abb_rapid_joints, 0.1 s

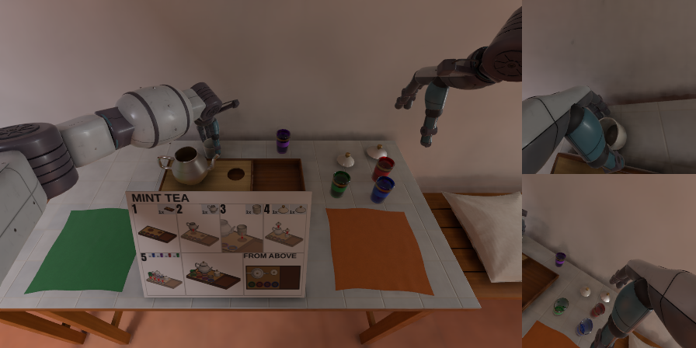R joints 125 74 -115 119 66 -60 52, 638 -368 349, 0 -1 -100, 100 0 0, 119, tips 21 -14 152, 30 130 154, 6 130 154. L joints 82 27 -87 62 50 -67 75, 878 188 55, -15 -9 -98, -86 -49 18, 86, tips 21 -5 153, 30 -111 155, 6 -112 155. Torso joints 546. Base. Head 0 49. Camera 136 0 723, 66 0 -75, 0 -100 0
T_ROB_R: MoveAbsJ [125.3,74.0,-115.3,118.8,65.6,-59.6,52.4], vmax, fine, tool0;
T_ROB_R: g_MoveTo 119.0;
T_ROB_R: Set_thumb [21.4,-13.7,151.9];
T_ROB_R: Set_index [29.9,129.7,153.6];
T_ROB_R: Set_middle [5.8,130.4,154.5];
T_ROB_L: MoveAbsJ [81.9,26.8,-87.4,62.2,50.2,-66.9,74.9], vmax, fine, tool0;
T_ROB_L: g_MoveTo 86.4;
T_ROB_L: Set_thumb [21.5,-4.6,153.5];
T_ROB_L: Set_index [29.9,-111.1,154.6];
T_ROB_L: Set_middle [6.2,-111.7,154.6];
Set_torso [546.5];
Set_base [0.0,0.0,0.0];
Set_head [0.0,48.7];

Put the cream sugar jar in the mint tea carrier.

T_ROB_R: Set_thumb [21.2,-13.5,151.9];
T_ROB_R: Set_index [30.0,129.5,153.6];
T_ROB_R: Set_middle [5.7,130.2,154.5];
T_ROB_L: MoveAbsJ [81.8,26.8,-87.5,62.1,50.2,-66.9,74.9], vmax, fine, tool0;
T_ROB_L: g_MoveTo 79.7;
T_ROB_L: Set_thumb [21.5,-8.6,153.4];
T_ROB_L: Set_index [29.9,-106.1,154.6];
T_ROB_L: Set_middle [6.2,-106.7,154.6];
Set_base [-0.2,0.1,0.0];
